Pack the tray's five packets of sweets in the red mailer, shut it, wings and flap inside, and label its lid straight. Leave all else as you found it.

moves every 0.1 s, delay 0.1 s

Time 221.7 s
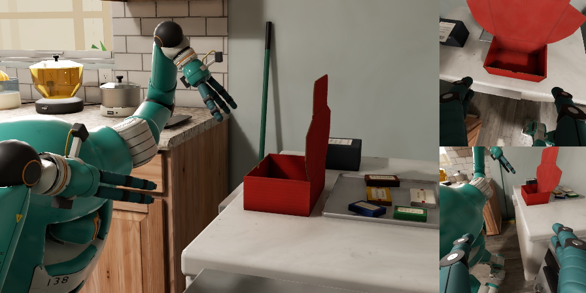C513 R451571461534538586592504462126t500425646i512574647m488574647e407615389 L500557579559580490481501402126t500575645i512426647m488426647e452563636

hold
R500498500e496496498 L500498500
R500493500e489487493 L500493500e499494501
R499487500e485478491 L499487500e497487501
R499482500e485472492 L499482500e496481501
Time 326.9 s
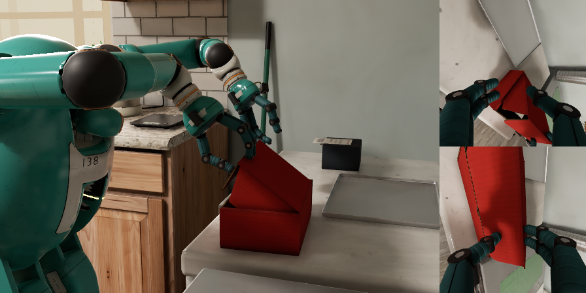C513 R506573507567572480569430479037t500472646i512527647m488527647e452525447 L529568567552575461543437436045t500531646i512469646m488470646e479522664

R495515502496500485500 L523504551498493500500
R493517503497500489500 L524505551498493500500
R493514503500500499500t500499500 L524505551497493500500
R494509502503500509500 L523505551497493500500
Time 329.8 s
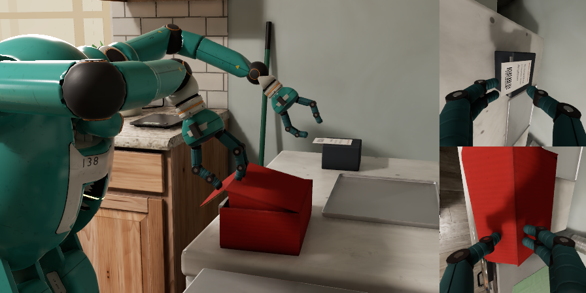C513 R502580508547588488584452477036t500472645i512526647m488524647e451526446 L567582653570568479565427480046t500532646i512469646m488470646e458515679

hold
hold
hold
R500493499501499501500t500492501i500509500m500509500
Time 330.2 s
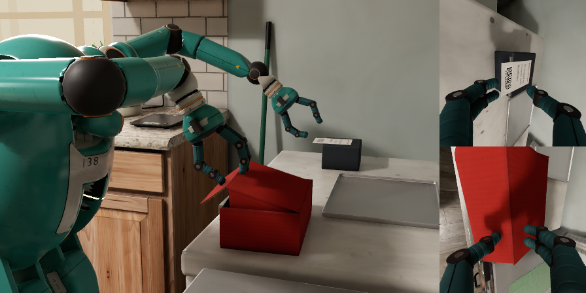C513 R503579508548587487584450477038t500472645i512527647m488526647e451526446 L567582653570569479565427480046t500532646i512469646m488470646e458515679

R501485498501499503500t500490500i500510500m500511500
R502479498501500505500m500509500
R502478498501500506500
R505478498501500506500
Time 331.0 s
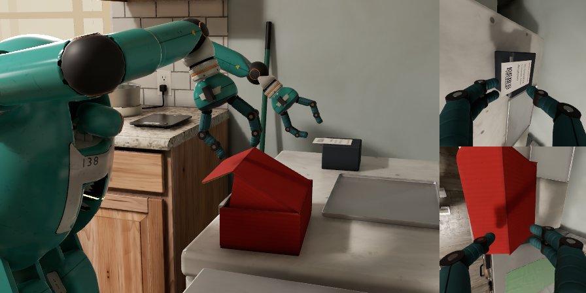C513 R507562506535593491590464476057t500462645i512536647m488536647e451517448 L567582653570569479565427480046t500532646i512469646m488470646e458516679

R505491499
R503497499500500501500
hold
R500500500
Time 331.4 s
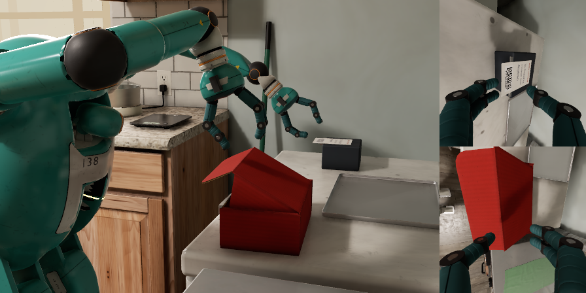C513 R508560506533594492591466476057t500462645i512536647m488537647e452516449 L567582653570569479565427480046t500532646i512469646m488470646e458516679

hold
L499499499
R500500500 L497493493502503500500
L494486484505506501500
L493482471508510502500
L494483460510513502500
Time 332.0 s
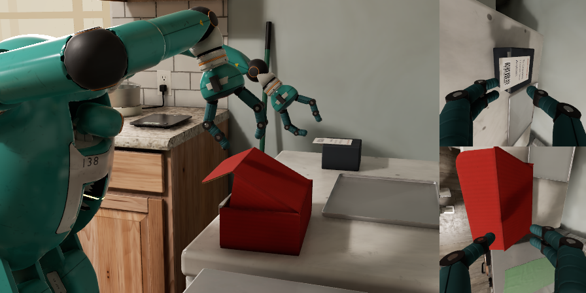C513 R508560506533594491591466476057t500462645i512536647m488537647e452516449 L565578648568570478565429472046t500532646i512469646m488470646e457514679

L498489452511515502500e515505493
L501496449511516502500e521507489
L502499447510517502500e527511485
L502500447510516502500
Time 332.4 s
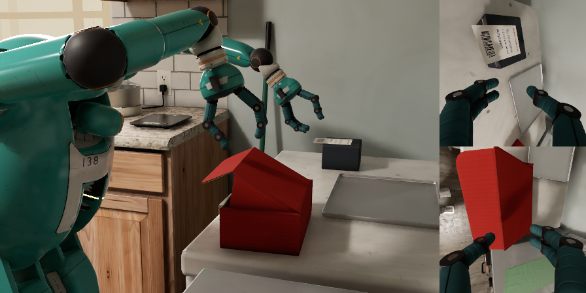C513 R508560506533594491591466476057t500462645i512536647m488537647e452516449 L565574627560576476558437448046t500532646i512469646m488470646e466517675

L502499447510516502500
L501499447510517502500
L500501448509517502500
L499501448509517502500
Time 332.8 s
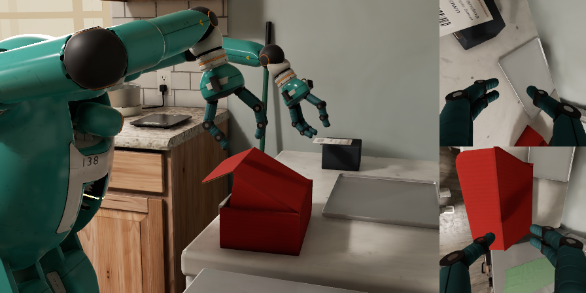C513 R508560506533594491591466476057t500462645i512536647m488537647e452516449 L565574604551582473544449426046t500532646i512469646m488470646e479522665

L498502448508517501500
L497502448508517501500
L496503448507517501500
L495503447507518501500e523502463
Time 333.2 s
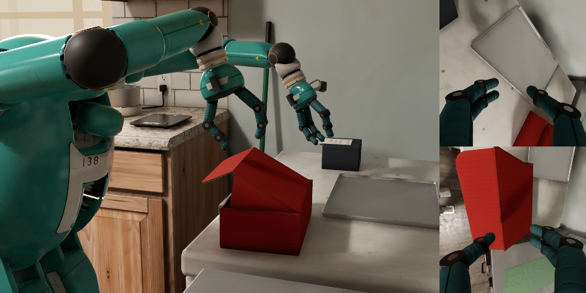C513 R508560506533594491591466476057t500462645i512536647m488537647e452516449 L565575582542586472524459412046t500532646i512469646m488470646e490526651

L494505447507518502500
L493505448506518501500
L492505449505518501500
L492506449505518501500
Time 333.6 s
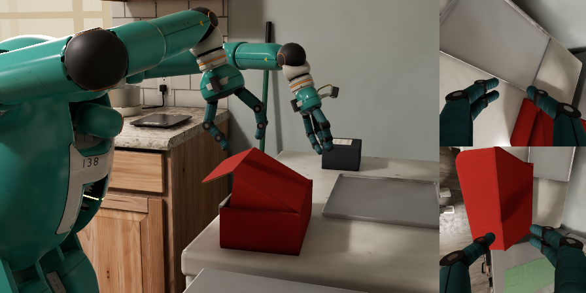C513 R508560506533594491591466476057t500462645i512536647m488537647e452516449 L562577559533590470500468405046t500532646i512469646m488470646e499527634

L492506448505519501500
L492506448506518501500
L491506448505518501500
R499501500 L491507450505517501500
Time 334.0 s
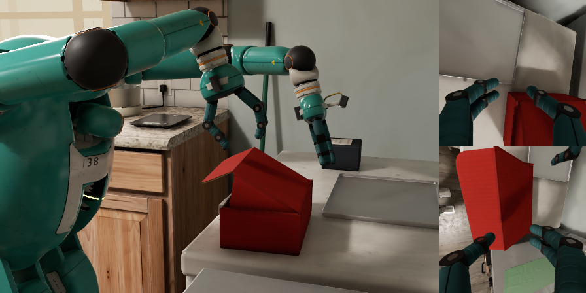C513 R508560506533594491591466476057t500462645i512536647m488537647e452516449 L558580536522593470474476406046t500532646i512469646m488470646e503529612

R496506503500500498500e498499498 L491512457504513500500
R492512506499500496500 L490518463502509500500
R490515508499500495500 L490523471501505500500
R489518509499500495500 L490524478
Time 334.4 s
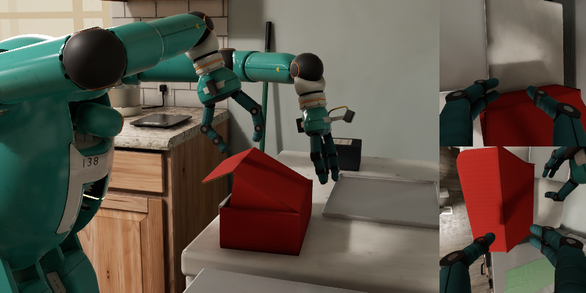C513 R506563507537592490589462476057t500462645i512536647m488537647e452517448 L554586519516595471458480412046t500532646i512469646m488470646e502532595

R488518509499500495500 L490519486500500500500
R489517509499499495500 L490513492
R495515506499499496500 L491507496
R501514502 L492504499
